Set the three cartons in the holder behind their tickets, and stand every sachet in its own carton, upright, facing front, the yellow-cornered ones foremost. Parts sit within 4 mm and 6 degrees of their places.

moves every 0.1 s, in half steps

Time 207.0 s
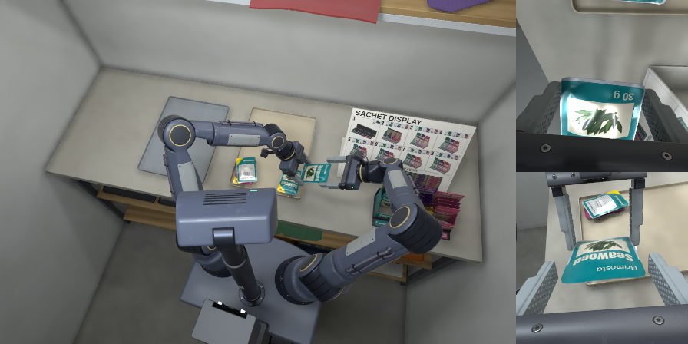C562 R542776398419552527531500595089e579697321 L528788403550585483532500595079e430705395

hold
hold
L498498500500500500513
hold
hold
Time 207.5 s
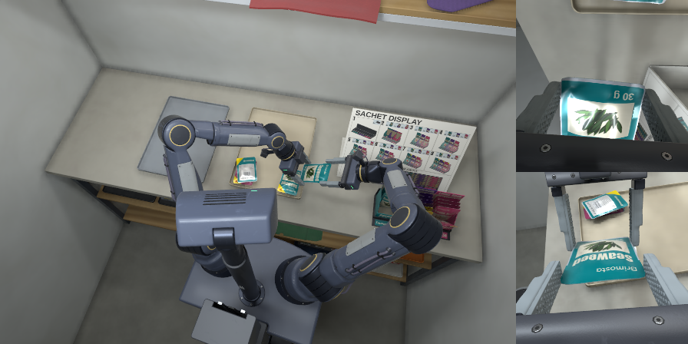C562 R542776398419552527531500595079e579697321 L528788403550585483532500595080e430705395

hold
R502496498 L496496498
R520484491 L486480502
R544468483502498496500 L478466505502502500500
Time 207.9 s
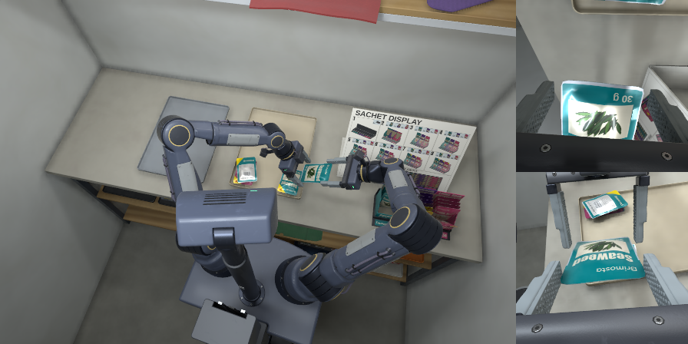C562 R544775397419553527531500595079e579696320 L527787403550585483532500595092e428704395

R563454476511490480500 L476472511514514502500
R573450472517478464500 L479490517526528507500
R575452472523468455500 L487512520532540509500
R573456472525460449500 L493528520534548511500e521516523
